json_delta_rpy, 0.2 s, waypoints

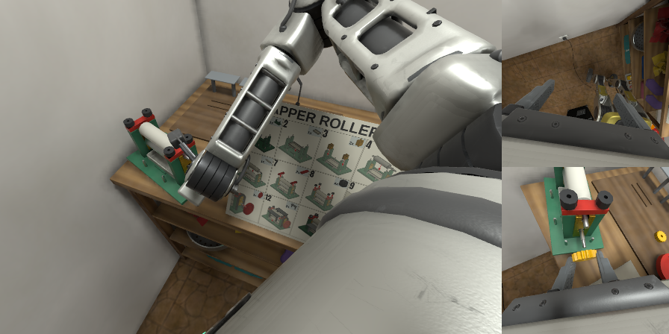R 412 -163 924, 62 -16 -77, 18 -92 34, 39. L 263 308 1148, 0 0 -100, 0 -100 0, 110. Base. Head -40 51. Camera 98 -49 1344, 48 -40 -78, -64 -77 0

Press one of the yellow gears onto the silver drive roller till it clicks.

{"right": {"position": {"x": 3.1, "y": -6.6, "z": -18.8}, "grip": 0.26}}
